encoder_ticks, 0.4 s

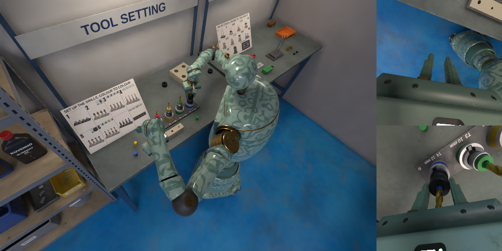R joints 86 44 -78 132 -136 123 92, 358 -157 128, 1 -1 -100, 75 67 0, 41. L joints 127 79 -98 126 154 -130 70, 353 354 242, 0 0 -100, -43 -90 0, 24. Torso joints 318. Base. Camera 133 690 1069, 14 -54 -83, -94 -34 7
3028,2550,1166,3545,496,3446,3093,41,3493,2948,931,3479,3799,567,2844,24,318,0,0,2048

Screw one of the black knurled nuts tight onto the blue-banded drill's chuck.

3012,2551,1183,3547,486,3457,3170,31,3493,2948,931,3479,3800,566,2845,24,318,0,0,2048
